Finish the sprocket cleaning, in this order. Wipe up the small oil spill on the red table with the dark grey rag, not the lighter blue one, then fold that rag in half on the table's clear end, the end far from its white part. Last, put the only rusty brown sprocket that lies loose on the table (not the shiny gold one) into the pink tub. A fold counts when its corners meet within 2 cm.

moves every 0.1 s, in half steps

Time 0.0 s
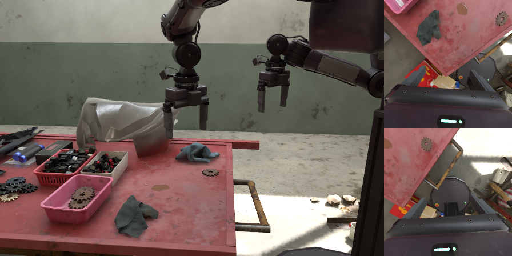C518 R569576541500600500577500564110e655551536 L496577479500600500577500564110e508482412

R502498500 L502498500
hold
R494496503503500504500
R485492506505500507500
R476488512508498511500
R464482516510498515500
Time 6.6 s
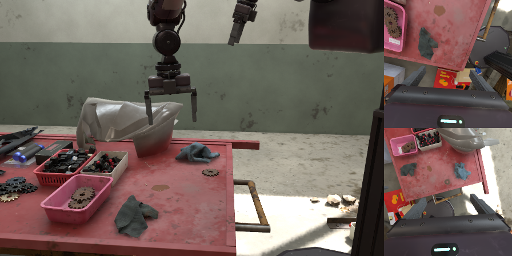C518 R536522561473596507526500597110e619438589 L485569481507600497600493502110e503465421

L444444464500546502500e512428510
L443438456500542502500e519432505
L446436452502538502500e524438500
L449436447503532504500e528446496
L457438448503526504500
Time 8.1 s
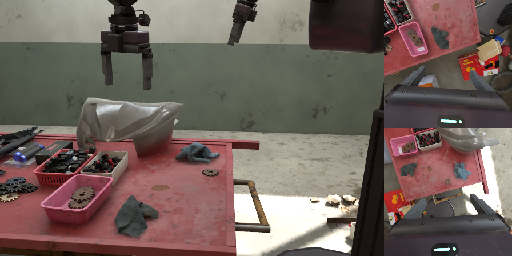C518 R536522561473596507526500597110e619438589 L461541458500600500587500450110e517437418

L508498499
hold
L504496499
hold
hold
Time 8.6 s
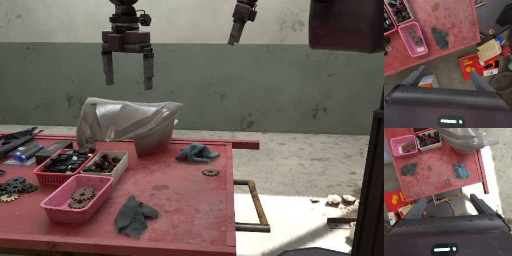C518 R536522561473596507526500597110e619438589 L462540458500600500587500450110e517437418

L504498499
R504502499 L504500499
R504508499e496510499 L504506499e494512503
R504514499e496518499 L504514499e494522503
R502520500e498524498 L502520500e496528503
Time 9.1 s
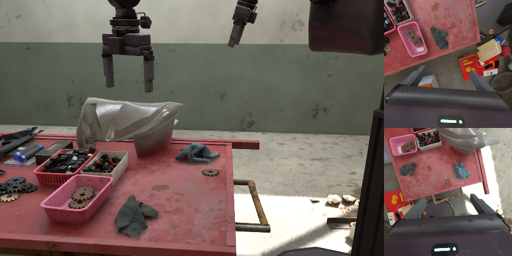C518 R536524561473596507526500597110e619440589 L462543458500600500587500450110e517439418

R502526500e498530498 L502526500e496532503
R504534499e496536499 L504532499e496538503
R504538499e496540499 L504538499e494542503
R502544500e494544499 L504544499e492544503
R502548500e494546501 L502546500e492546503
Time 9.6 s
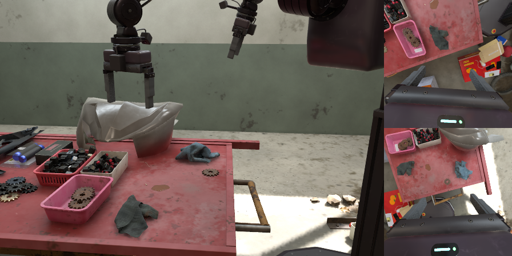C518 R536534561473596507526500597110e619450589 L462553458500600500587500450110e517449418

R504544501e496544501 L502542500e492546503
R504538501e498540498 L504536499e494542503
R504536499e498540498 L504534499e496540503
R504536499e496540499 L504536499e496542503
R504538499e496540499 L502538500e494542503
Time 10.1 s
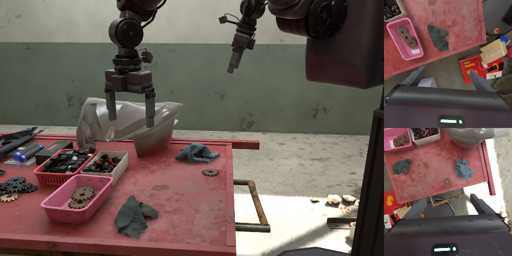C518 R536546561473596507526500597110e619462589 L462565458500600500587500450110e516461418

R502536500e496540499 L502536500e494540503
R502534500e496538499 L502532500e496540503
R502534500e498538498 L504532499e496540503
R504538499e496540499 L504536499e496542503
R504538499e496540499 L504538499e496542503
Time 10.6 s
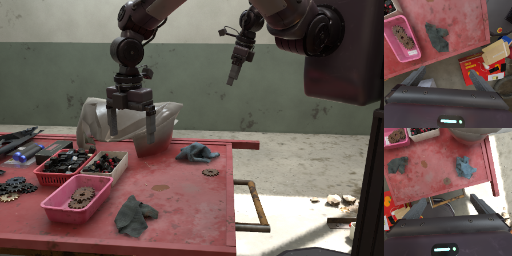C518 R536557561473596507526500597110e619472589 L462575458500600500587500450110e516471418

R502536500e498540498 L502536500e496542503
R502540500e496542499 L502538500e494544503
R504540499e496542499 L502538500e494542503
R504538499e498540498 L504538499e496540503
R502536500e498540498 L504536497e496540503
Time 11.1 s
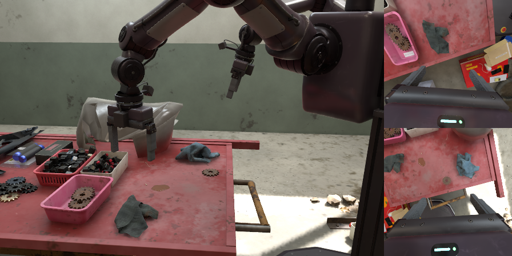C518 R536568561473596507526500597110e619484589 L462587458500600500587500450110e516482418

R502536500e498540498 L504536497e496542503
R502540500e496542499 L502538500e494544503
R502538500e496542499 L502538500e494544503
R502536500e498540498 L502536500e496542503
R504538499e498540498 L502538500e496542503
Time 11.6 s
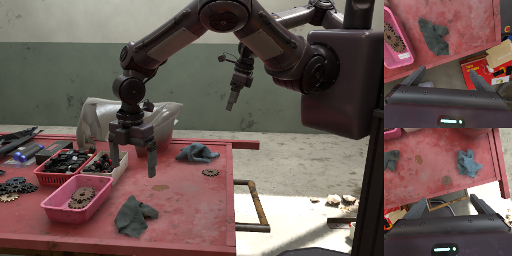C518 R536579561473596507526500597110e619495589 L462598458500600500587500450110e516494418

R504538501e498540498 L504536499e496542503
R502540502e498542500 L504538499e496542503
R502540500e496544499 L502540500e494544503
R502540500e496542499 L502540500e494544503
R502538500e496540499 L502536500e496542503
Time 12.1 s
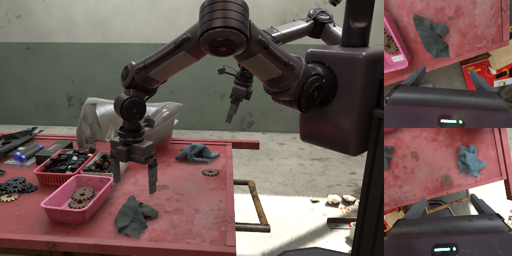C518 R536590561473596507526500597110e619506589 L462609458500600500587500450110e516505418

R504536499e498540498 L502536500e496542503
R504538499e498542498 L502538500e496544503
R502540500e498542498 L504538499e496544503
R502540500e496542499 L504538499e496544503
R502538500e496542499 L502538500e496544503
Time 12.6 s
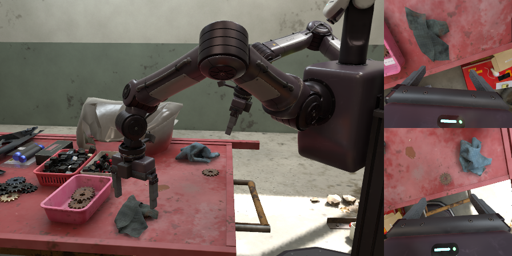C518 R536602561473596507526500597110e619517589 L462620458500600500587500450110e516516418

R502538500e496542499 L502538500e496544503
R502538500e498542498 L502538500e496542503
R502536500e498540498 L502534500e498542502
R502530500e500538498 L502528500e500538502
R502522500e500530498 L502520500e498530502
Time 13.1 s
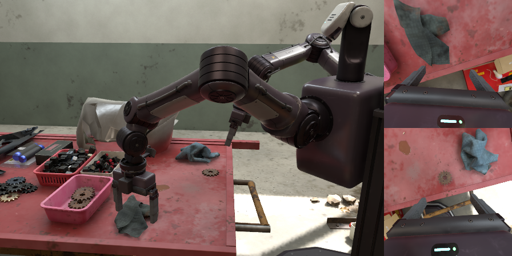C518 R536612561473596507526500597110e619528589 L462631458500600500587500450110e517527418

R502514500e498520498 L502514500e496520503
R502508500e498510498 L502508500e496512503
hold
hold
L502512500500502502460
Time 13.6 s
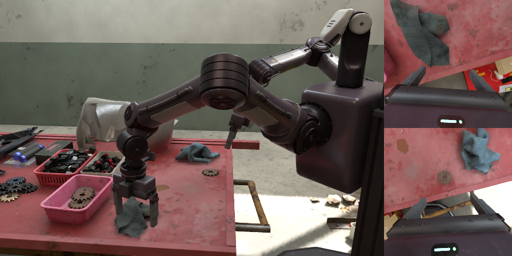C518 R536614561473596507526500597110e619531589 L462633458500600500587500450110e517530418

L502526500500502502460
L500530502502500502460
L500530502
L500528500500500502460
L502526500500500502460
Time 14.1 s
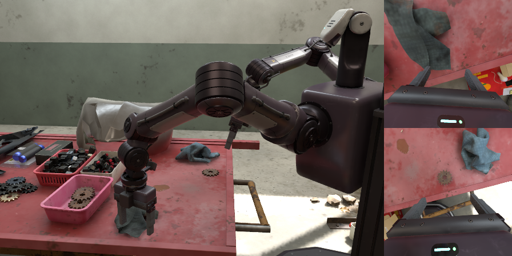C518 R536614561473596507526500597110e619531589 L461641459499600501586502450079e515534417

L502524500500500502460
L502522500500500502460
L502520500
L502518500
L502510500
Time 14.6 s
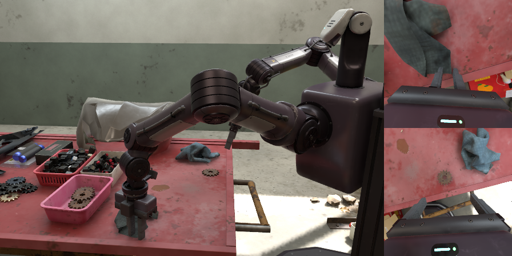C518 R536614561473596507526500597110e619531589 L461647459497600501586503450024e513537417

hold
hold
L504504499500500498476
L504502499
hold
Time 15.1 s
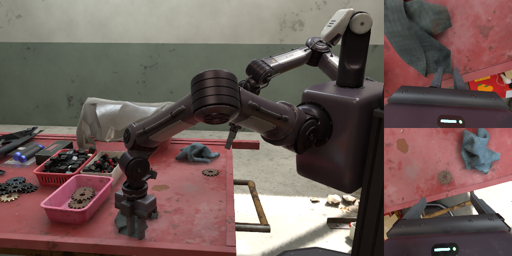C518 R536614561473596507526500597110e619531589 L461647459498600501586503450025e513537417

hold
hold
hold
hold
hold
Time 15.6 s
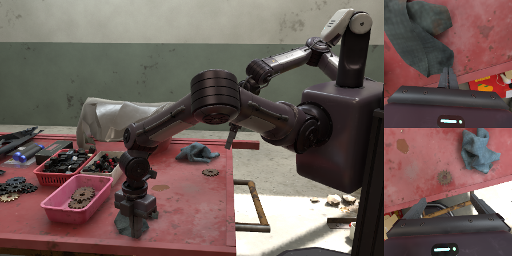C518 R536614561473596507526500597110e619531589 L461647459498600502586503450002e513537417

hold
L505482503
L505460507
L505434519
L507420531
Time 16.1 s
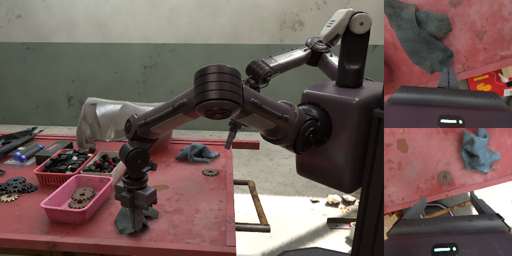C518 R536614561473596507526500597110e619531589 L462639461498600501586502450002e515534417

L511428555500496500500
L514446577500494500500e481488533
L515462593500494498500e469490549
L514470599500492498500e467490562
L516474601500492498500
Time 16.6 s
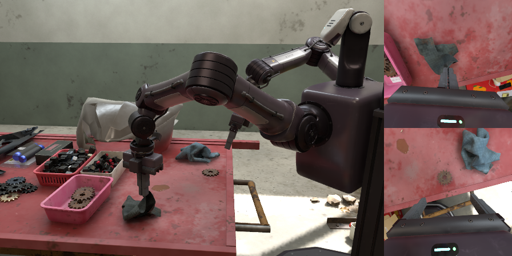C518 R536615561473596507526500597110e619531589 L465625483499600500589501455002e511529428

L516474601500494500500
L516474603502492500500
L516476603502492498500
L516480603502494498500
L516486605506496499500e485500575
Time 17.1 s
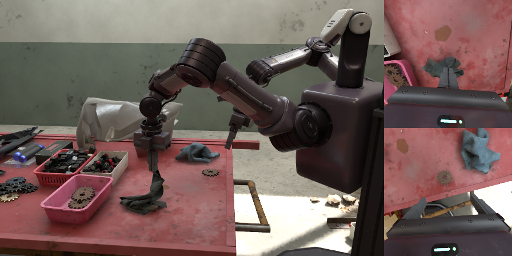C518 R536614561473596507526500597110e619531589 L469619511500600500592500461002e506524450

L516496605512496498500e479518558
L517504607517498495500e479524550
L515510607521500495500
L515510607521500495500
L515510607522500497500
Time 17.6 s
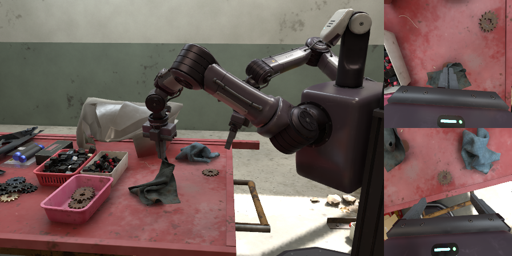C518 R536614561473596507526500597110e619531589 L473621542505599515593501462002e502529464

L515512599520500497500
L510518561514500498500
L502524514508500499500
L493522459500500500500
L490520421490500502500
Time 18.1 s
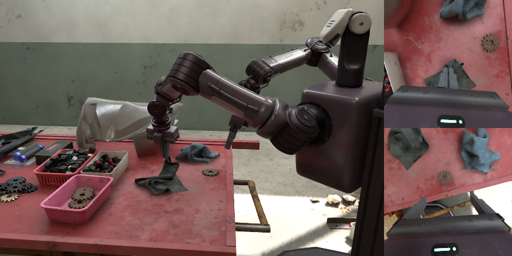C518 R536614561473596507526500597110e619531589 L475627552507597524593502462002e499534468

L489526415488500502500
L492536422488500502500
L495546442
L496552460
L498552474
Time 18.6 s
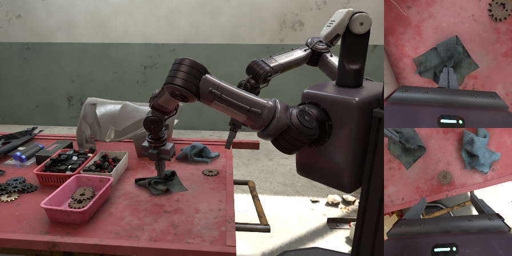C518 R536614561473596507526500597110e619531589 L472638534506598517593501462002e497537459

L499542484
L501522492
hold
hold
hold
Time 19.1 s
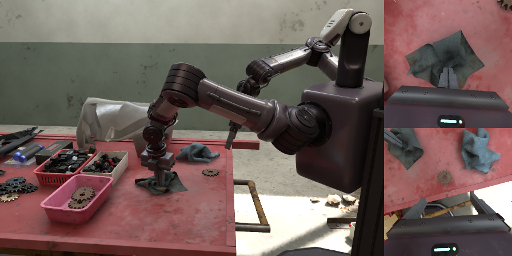C518 R536614561473596507526500597110e619531589 L472644531506598517593501462002e496539458

hold
hold
L500496500
hold
hold
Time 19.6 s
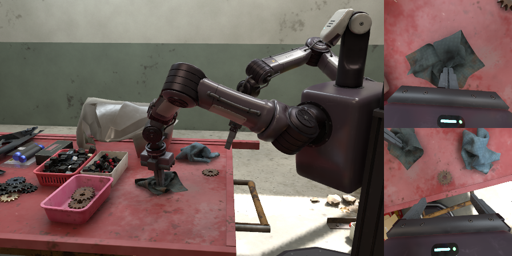C518 R536614561473596507526500597110e619531589 L472644532506598517593501462002e496539458

hold
R502498500500500500460 L500508500
R502498500500500500460 L502518500
R502500500500500500460e494522511 L502514500
Re491542522
